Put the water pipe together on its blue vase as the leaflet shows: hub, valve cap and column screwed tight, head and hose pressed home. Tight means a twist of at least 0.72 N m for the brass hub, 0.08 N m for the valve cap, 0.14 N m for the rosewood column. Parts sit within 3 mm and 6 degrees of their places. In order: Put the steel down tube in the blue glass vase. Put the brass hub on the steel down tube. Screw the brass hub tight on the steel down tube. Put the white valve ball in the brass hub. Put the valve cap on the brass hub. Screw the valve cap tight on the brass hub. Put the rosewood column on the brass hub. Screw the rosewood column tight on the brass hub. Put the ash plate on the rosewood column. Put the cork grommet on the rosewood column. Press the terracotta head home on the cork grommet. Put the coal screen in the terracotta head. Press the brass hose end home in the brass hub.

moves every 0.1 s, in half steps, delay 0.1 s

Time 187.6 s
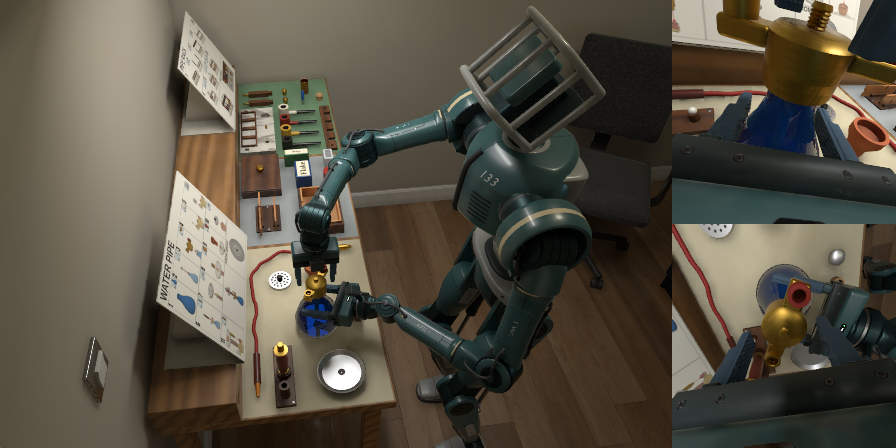C546 R491778473500600500599500516073e519727543 L484799474406520528529500596072e593780412

R498536500
hold
hold
hold
R498502500500500500460
R498502500500500500460
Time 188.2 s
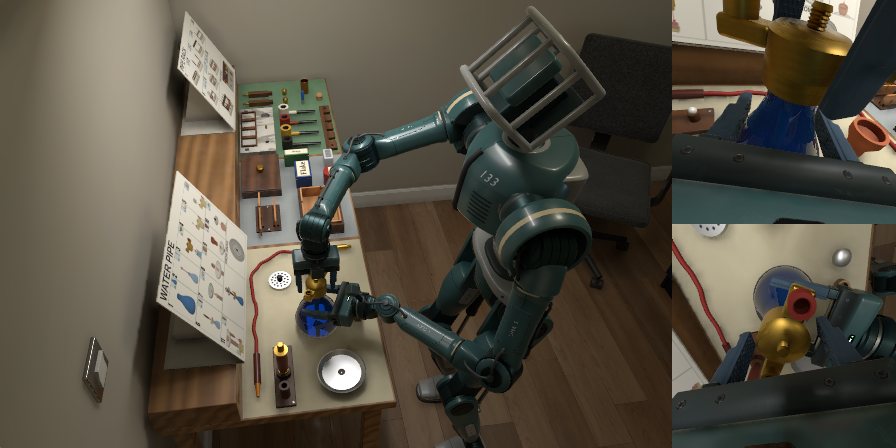C546 R491785473500600501599500516073e520731542 L484799474406520528529500596072e593780412

R498502500500500500460
R498500500500500500460
R498500500500500500490
R498500500500500500490
R498500500500516500490
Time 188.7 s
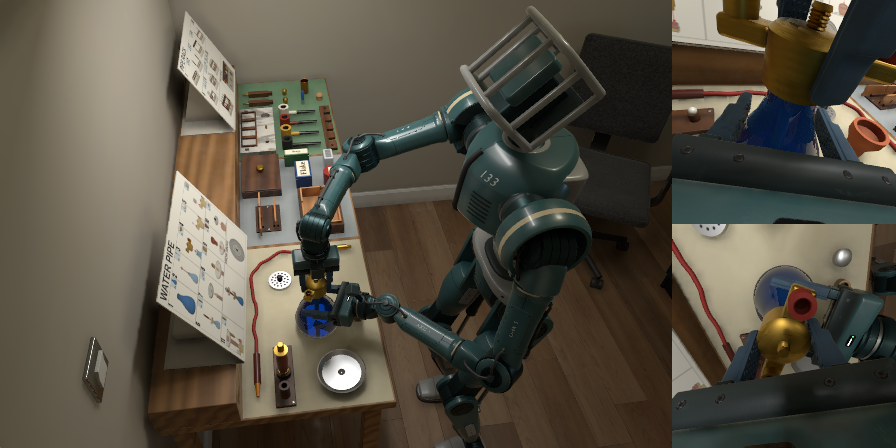C546 R491785473499600501599500516054e520731542 L484799474406520528529500596072e593780412

R498502500498558498500e500502500
R498502500498592498500
R498502500498604498500
R498502500498606498500
R498502500498608500500
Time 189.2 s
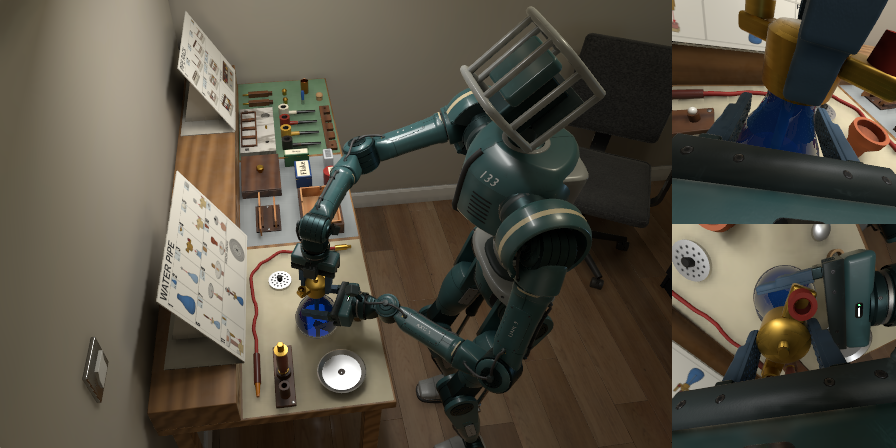C546 R491785473499600501592501460054e520732542 L484799474406520528529500596072e593780412

R498502502496608499500
R498502502496606499500e506514503
R498504502496606499500
R498504502496608499500
R498504502496608499500
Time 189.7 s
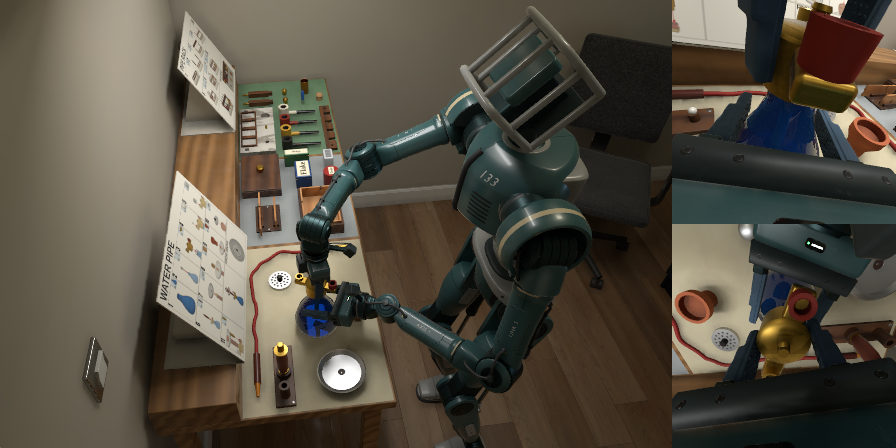C546 R491785473499600502516502401054e522736541 L484799474406520528529500596072e593780412

R498504502496606499500e508518503
R498504502496606501500
R498504502496608501500
R498504502496608501500
R498504502496606501500e510522500
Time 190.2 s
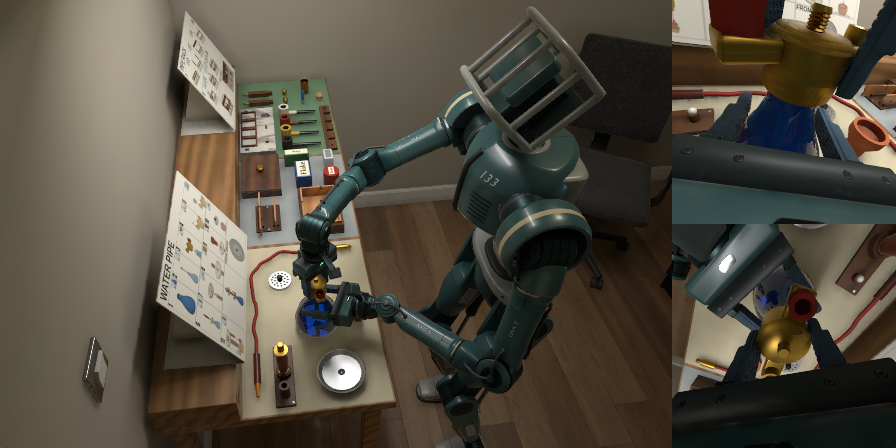C546 R491785473501600502426502433054e524741539 L484799474406520528529500596072e593780412

R498504502497590504500
R498504502497550504500
hold
hold
R498500500500500500500
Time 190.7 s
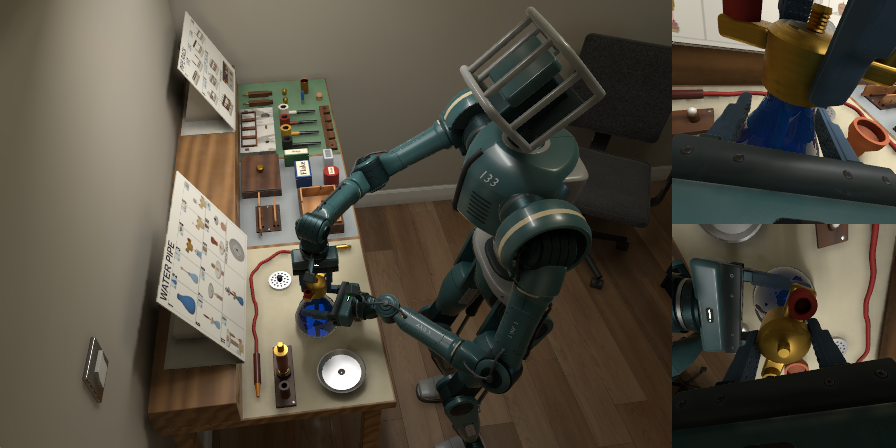C546 R491785473501600501401501488054e526744537 L484799474406520528529500596072e593780412

hold
hold
hold
R500500500500500500519
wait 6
R498502502
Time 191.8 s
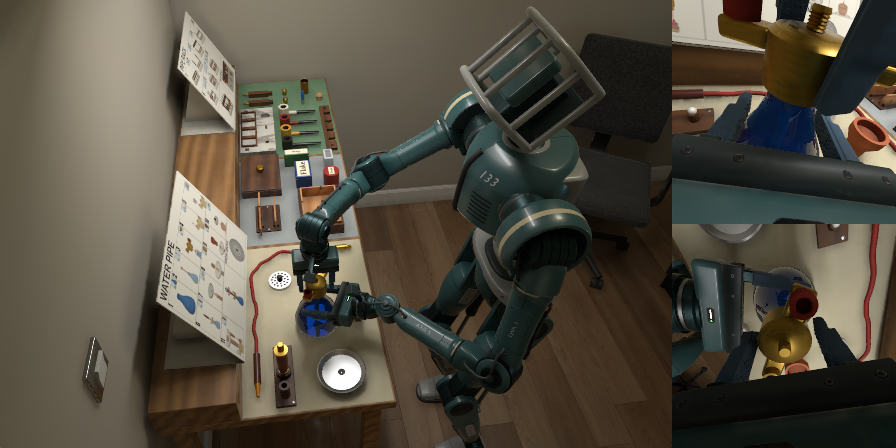C546 R492785473501600501401501488066e526744537 L484799474406520528529500596072e593780412

hold
R498484502500500502500
R498458502
R498448502500494502500
R500460500500484500500
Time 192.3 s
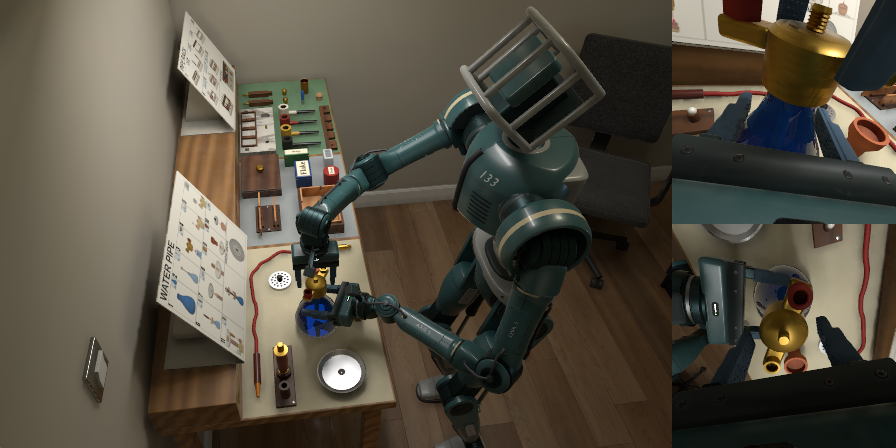C546 R491779474500600500401500487073e525743538 L484799474406520528529500596072e593780412

R498478500500456500500
R498492498500418500500e481464515
R498500500502394500500e481460519
R498500502502388500500
R498500498500388500500
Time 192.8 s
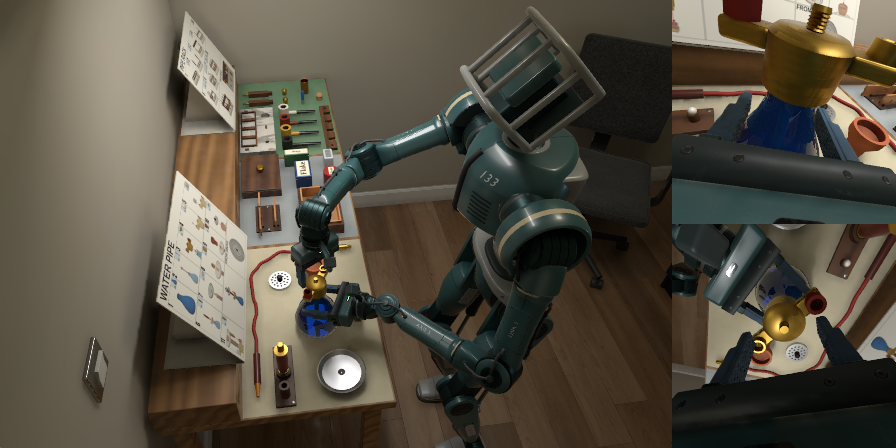C546 R491775474499600501429500430073e521735540 L484799474406520528529500596072e593780412

R498502498500388500500
R498502500502388500500
R498500500502388500500e493480505
R498500500502388500500
R498500500502388500500
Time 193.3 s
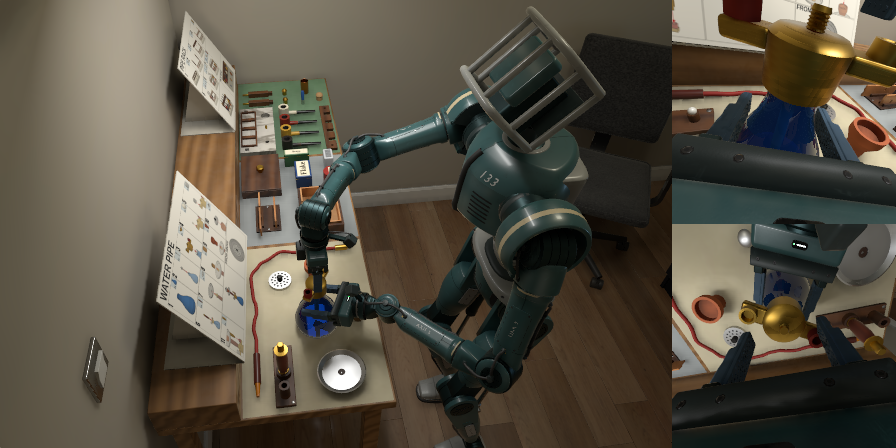C546 R491775473499600501525501403073e520731542 L484799474406520528529500596072e593780412

R500502500500388500500
R500502500500388500500
R498500500502388500500e495480505
R498500500502388500500
R498500500502388500500
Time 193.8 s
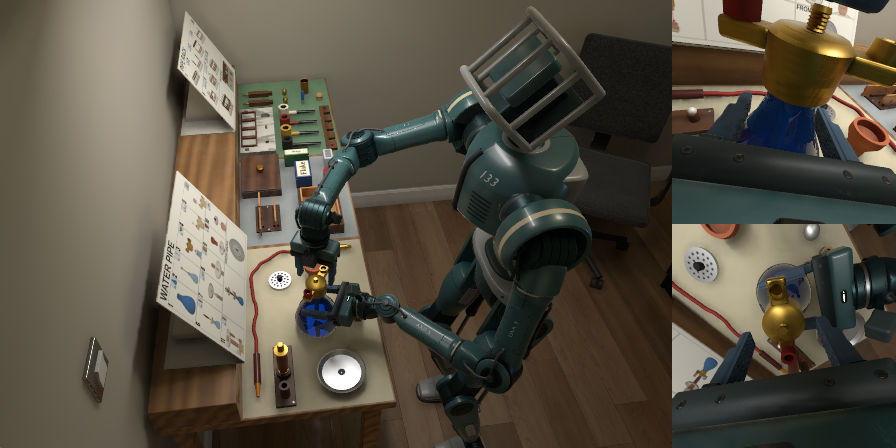C546 R491775473500600500596500474073e518727543 L484799474406520528529500596072e593780412

R500502500502386500500
R498502500502386500500
R498500500500388500500
R500500500500388500500e497486506
R500502500502388502500
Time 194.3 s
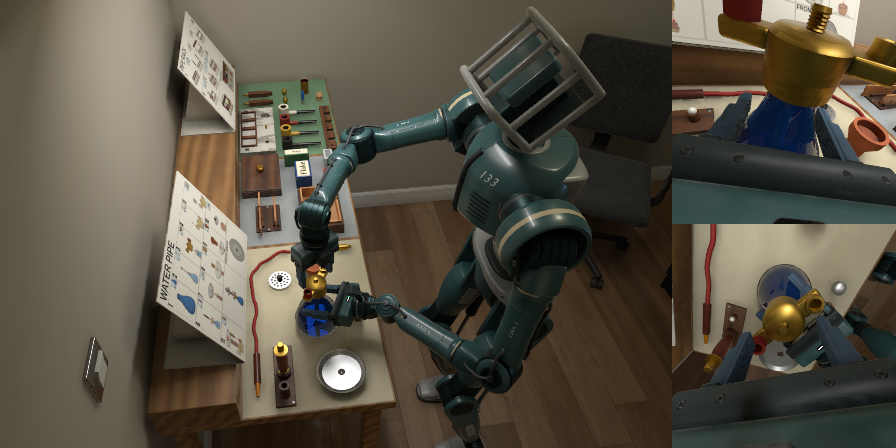C546 R491775473500600500571500571073e518724543 L484799474406520528529500596072e593780412

R498502500502388502500
R498500500502388500500
R498500500500388500500
R500502500500388500500e497488504
R500512500502416500500
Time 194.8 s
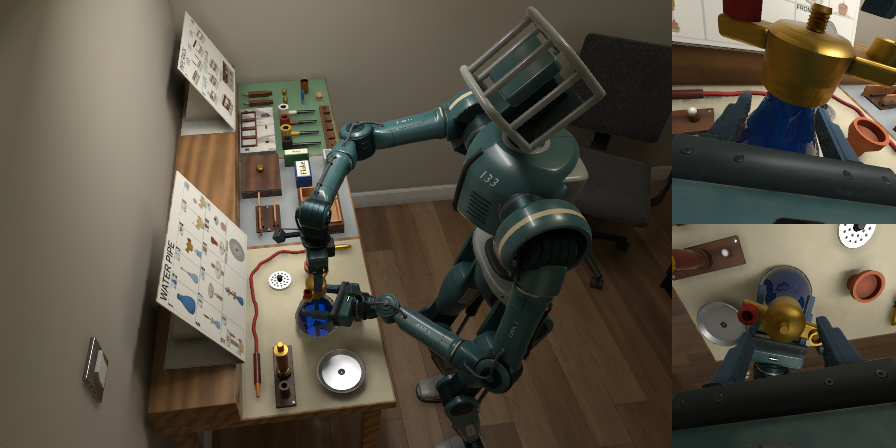C546 R491775473500600500474500597073e517721544 L484799474406520528529500596072e593780412

R498528500500462500500
R498544500e505530497
R498550502500500500500
R498540500
R498520500
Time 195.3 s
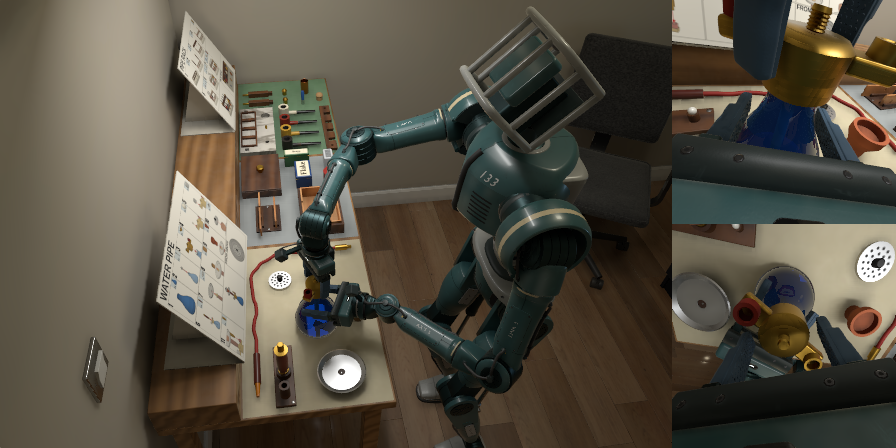C546 R492783473500600500449500586073e518725543 L484799474406520528529500596072e593780412

hold
hold
R498500500500500500460
R498500500500500500460
R500500500500500500460
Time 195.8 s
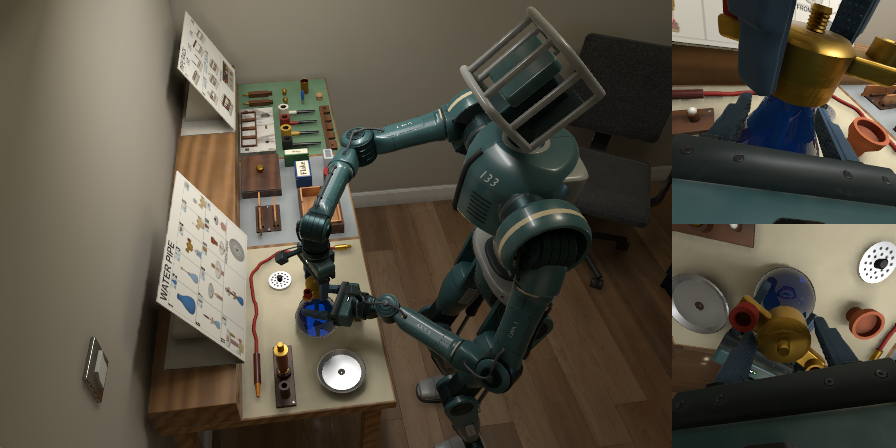C546 R491785473500600500449499586063e518726543 L484799474406520528529500596072e593780412

R500500500500500500460
R500500500500500498490
R500500500500500498490
R500502500500510500490
R500502500500552500500
R498502500498596498500
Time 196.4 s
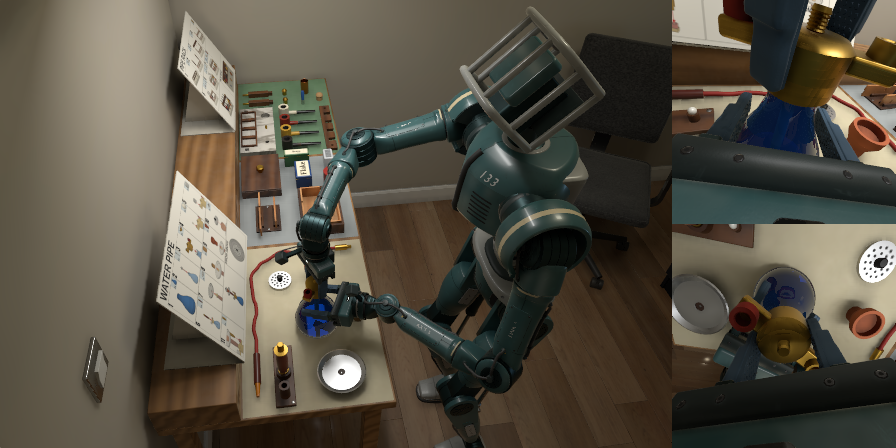C546 R491785473500600500449499586053e518726543 L484799474406520528529500596072e593780412

R498504500498614498500
R498504500498618500500
R498504500496618499500
R498504500496618499500e502508502
R498504500496616499500
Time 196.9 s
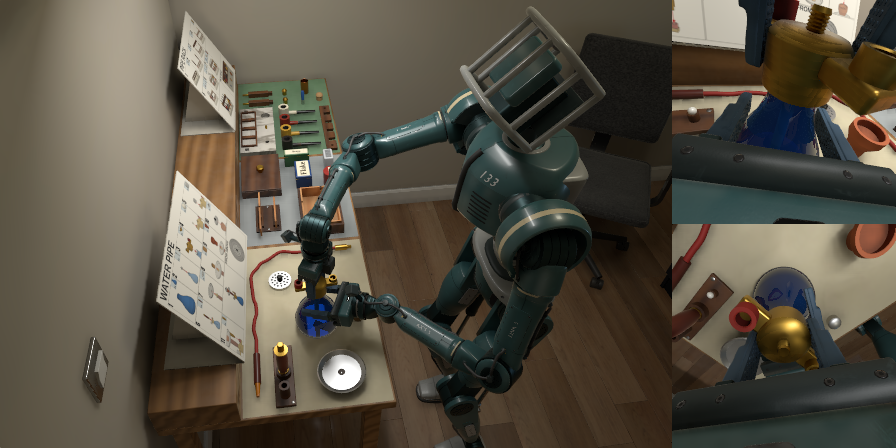C546 R491785473500600502546499589053e519730542 L484799474406520528529500596072e593780412

R498504500496616499500
R498504500496618501500
R498504500496618501500
R498504502496618501500
R498504502498618502500
